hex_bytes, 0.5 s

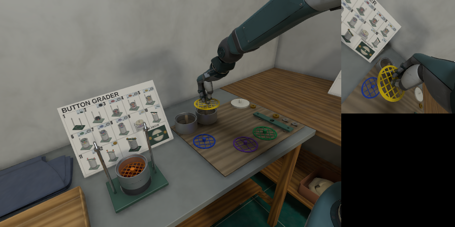R 99 355 671, 0 100 0, -44 0 90, 6, tips 15 36 124, 21 55 126, 4 58 126. Base. Camera 586, -6 51 86, 99 11 0

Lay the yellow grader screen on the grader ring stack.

DC473D6107F57F753CFFF800800800800800800800800800800800800
